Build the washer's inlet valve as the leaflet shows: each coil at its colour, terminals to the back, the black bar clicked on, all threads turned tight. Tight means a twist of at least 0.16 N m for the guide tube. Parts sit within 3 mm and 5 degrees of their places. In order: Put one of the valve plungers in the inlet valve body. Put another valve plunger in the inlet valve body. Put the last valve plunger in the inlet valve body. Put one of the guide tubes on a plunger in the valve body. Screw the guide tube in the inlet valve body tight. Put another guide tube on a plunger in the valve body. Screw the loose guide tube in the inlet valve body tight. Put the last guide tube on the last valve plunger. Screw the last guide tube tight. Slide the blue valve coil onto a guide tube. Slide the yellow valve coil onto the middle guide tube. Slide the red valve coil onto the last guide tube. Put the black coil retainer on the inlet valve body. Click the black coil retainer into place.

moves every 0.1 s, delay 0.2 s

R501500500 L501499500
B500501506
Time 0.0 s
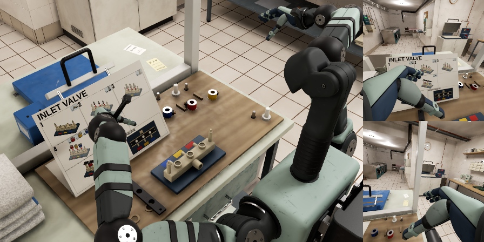C543 R567661533428569507490479597080t513490603i518589604m503590605r489590602e586632448 L455687454547565559582493443081t513510603i518411604m503411605r489410602e470669345

B501503521
R501499498 B501505538
B501506547
B501506545
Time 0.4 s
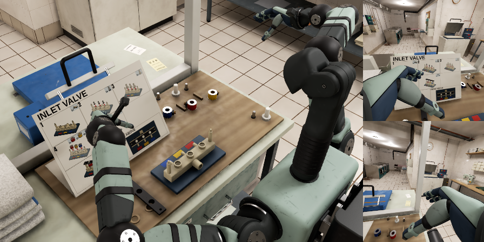C543 R558661532427569502484480597080t513490603i518589604m503590605r489590602e582632447 L451687447543566562585493448081t513510603i518411604m503411605r489410602e472669338

B501504533
L503499500 B501502516
hold
hold
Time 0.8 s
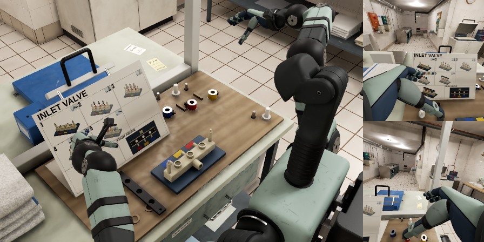C543 R542661526428569495474479594080t513490603i518589604m503590605r489590602e574632446 L444687430537565566590493457081t513510603i518411604m503411605r489410602e476669326

hold
hold
hold
Rm500499500 L501499499
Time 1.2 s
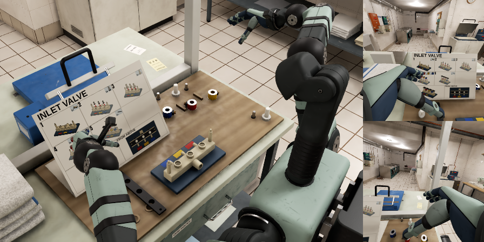C543 R543661528427569495474480594080t513490603i518589604m503590605r489590602e574632446 L445687432537566566590493457081t513510603i518411604m503411605r489410602e476669326

Ri498500500m500487500r500493501
Ri497500500m500460488r500468497
Ri496500500m501454471r501447475
Ri497500500m502465461r502455458
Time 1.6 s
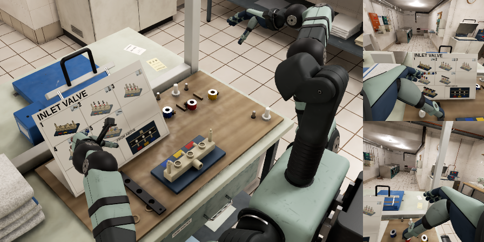C543 R543661527428569495474479594080t513490603i517589604m503581605r489585603e574632446 L444687432537565566590493457081t513510603i518411604m503411605r489410602e476669326

Rm502485470r501478462
hold
Rm500499495r501499493
Rm500500498r501500495
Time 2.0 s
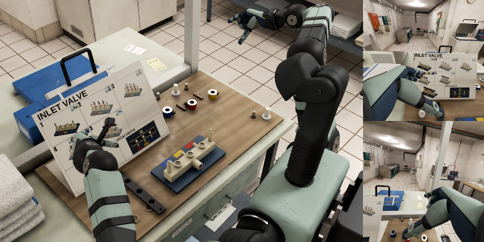C543 R543661527428569495474479594061t513490603i513589604m505537566r491533562e574632446 L445687432537565566590493457081t513510603i518411604m503411605r489410602e476669326

R500506505t500503501i500497501e502500505 L499500494500497500500
R496516514499500500500t500507501i500494501e504499512 L494500482499492501500
R491528525497500500500t500510501i500491501e500502525 L489500468499486502500
R487540534496500500500t500511500i500490500e492508539 L484501455498480502500
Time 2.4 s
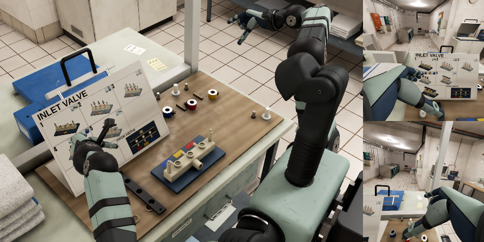C543 R542664530428569495474480595056t513492604i513586605m505537562r492533556e576631448 L443687428533566568592493462081t513510603i518411604m503411605r489410602e477669324

R484549540496500500500t500510500i500490500 L480503447498477502500
R483550542496501500500t500510500i500490500 L478504445498475502500
R483550540496501500500t500511500i500489500 L479506445498475502500
R484551539496500500500t500511500i500489500 L479508444497475502500
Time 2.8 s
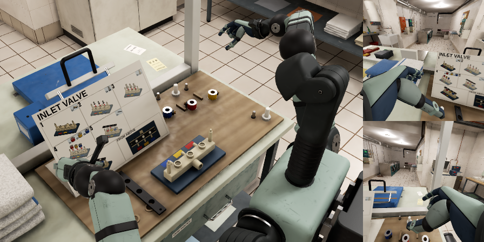C543 R536681544428569491474486595039t513504604i513574605m505537562r492533556e573635462 L435688410511567573599495489081t513510603i518411604m503411605r489410602e481674315

R485551539496500500500t500510500i500495500 L480509447497476502500
R485552538496501501500i500495500 L482510451497478502500
R485553538496501501500t500502500i499496500e493542543 L484509459498481502500
R485553537497501500500t500499500i500499500 L488507468499485501500
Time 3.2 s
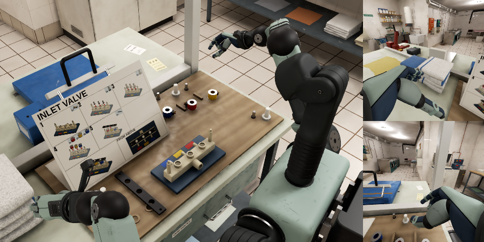C543 R528703561428568486474492596021t513517605i513563605m505537562r492533556e570646483 L424692386483570570597498526081t513510603i518411604m503410605r489410602e484681307

R485552536497501500500t501510498i501489498m500500499r500500499 L492506477499489501500
R486549535497500500500t500501500i500499500m499500500r499500500e502555534 L495503486499493501500
R488545528497500500500t500508498i500492498m500500499r500500499e502553527 L498501493499496500500e502495499
R489538517t499496501i499504501m500500501r500501500 L500500496
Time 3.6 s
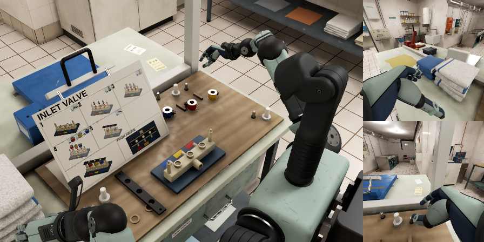C543 R521727577428567483474498597012t513522604i514556605m505537562r492533555e569665501 L419696373469570564590500544081t513510603i518411604m503410605r489410602e485686304

R490527507499501501500
R493516501r500500501
R496508498t500498500
R499504498
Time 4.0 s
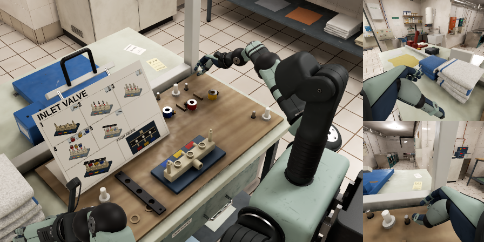C543 R516742584428567481475500597016t512519605i513559605m505537563r492534555e570684509 L418696372467571563588500547081t513510603i518411604m503410605r489410602e486685304

R500501499
hold
hold
hold
hold
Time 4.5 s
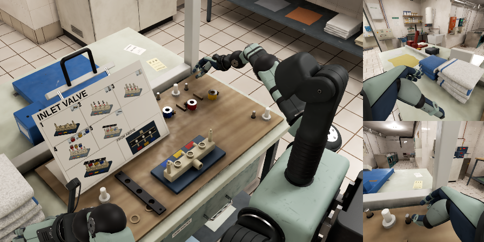C543 R515743584428567481475500597016t512519604i513559605m505537563r492534556e569685509 L418696372467571563588500547081t513510603i518411604m503410605r489410602e486685304

hold
R502499498 L502499499
hold
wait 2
R497509498
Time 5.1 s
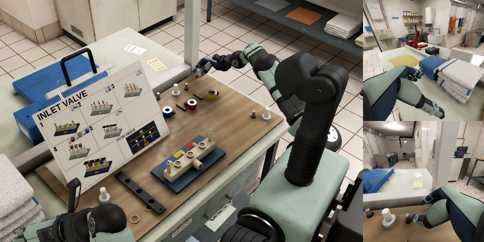C543 R516743583428567481475500597016t512519604i513559605m505537563r492534556e569684509 L418696372467571563589500547081t513510603i518411604m503410605r489410602e486685304

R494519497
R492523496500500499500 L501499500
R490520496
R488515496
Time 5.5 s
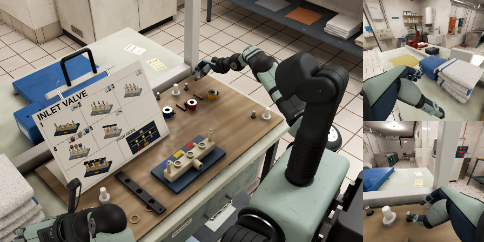C543 R514748583428567481475500597016t512519604i513559605m505537563r492534556e568687510 L418696372467571563589500547081t513510603i518411604m503410605r489410602e486685304

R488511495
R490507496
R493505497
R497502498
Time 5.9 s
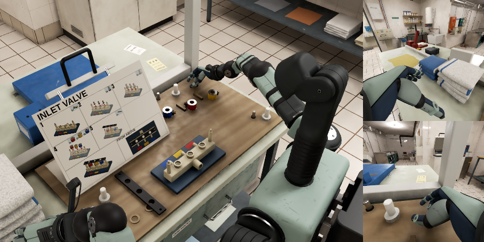C543 R508755581429567481475500597016t512519604i513559605m505537563r492534556e565692509 L418696372467571563589500547081t513510603i518411604m503410605r489410602e486685304

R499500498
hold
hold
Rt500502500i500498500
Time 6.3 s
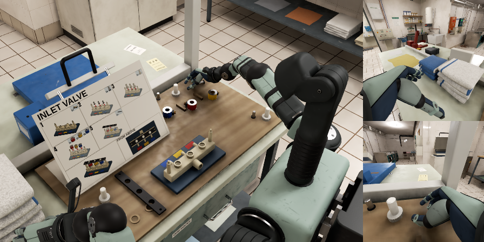C543 R507756581429567481475500597016t512519604i513559605m505537563r492534556e564693509 L418696372467571563589500547081t513510603i518411604m503410605r489410602e486685304

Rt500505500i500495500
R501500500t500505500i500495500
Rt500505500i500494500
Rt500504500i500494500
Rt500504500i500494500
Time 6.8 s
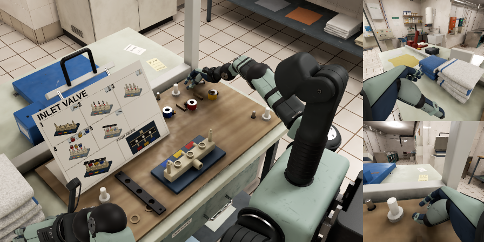C543 R506757581429567481475500597010t512523604i513555606m505537563r492534556e564693509 L418696372467571563589500547081t513510603i518411604m503410605r489410602e486685304

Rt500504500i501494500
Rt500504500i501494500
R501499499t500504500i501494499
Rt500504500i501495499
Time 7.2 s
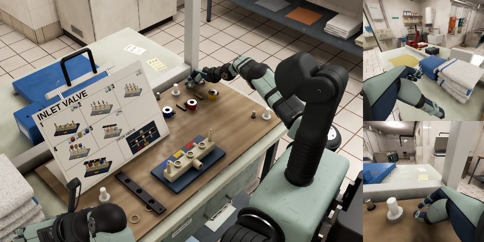C543 R507757581429567481475500597002t513528604i513548606m505537563r492534556e564693509 L418696372467571563589500547081t513510603i518411604m503410605r489410602e486685304

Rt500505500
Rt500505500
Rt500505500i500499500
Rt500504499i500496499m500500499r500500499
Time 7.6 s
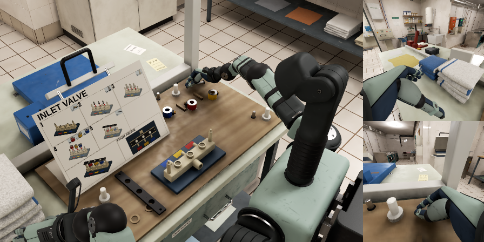C543 R507757581429567481475500597000t513533605i514543605m505537563r492534556e564693509 L418696372467571563589500547081t513510603i518411604m503410605r489410602e486685304

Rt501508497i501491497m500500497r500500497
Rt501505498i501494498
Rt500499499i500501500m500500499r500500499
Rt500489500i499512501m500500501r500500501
